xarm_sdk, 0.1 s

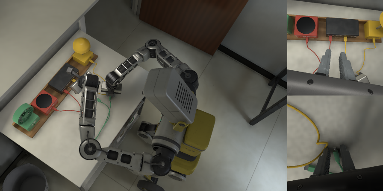R 422 -126 15, 4 0 -100, -95 -29 -4, 23. L 560 -17 246, 50 -18 -85, -34 -94 -1, 19. Base. Camera 167 491 1516, 5 -42 -91, -93 -36 12
right.set_servo_cartesian([421.7, -126.3, 14.7, -177.6, -0.5, -72.9])
right.set_gripper_position(180)
left.set_servo_cartesian([559.8, -17.0, 245.6, -179.6, -31.9, -20.3])
left.set_gripper_position(150)
base.move(0.0, 0.0, 0.0)

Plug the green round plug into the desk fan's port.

right.set_servo_cartesian([421.6, -126.2, 13.7, -177.6, -0.5, -72.9])
right.set_gripper_position(2)
left.set_servo_cartesian([560.2, -17.0, 245.4, -179.6, -31.9, -20.3])
